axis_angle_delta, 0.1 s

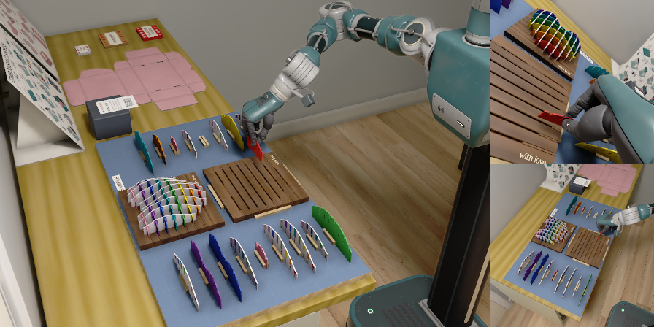R 472 -275 103, 10 -6 -99, 99 -5 10, 0, tips 15 38 125, 17 50 125, 6 45 63, -10 42 57, -22 41 51. Camera 956 889 947, -29 -75 -59, -93 37 -1

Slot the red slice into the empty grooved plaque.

position: -2.7 4.7 -0.5; rotation: -0.93 0.36 0.05 1.3; thumb: 0.1 1.0 -0.3; index: 0.0 -0.3 -0.2; middle: 0.0 0.0 0.0; ring: -0.1 0.1 -0.1; little: 0.0 0.1 0.0
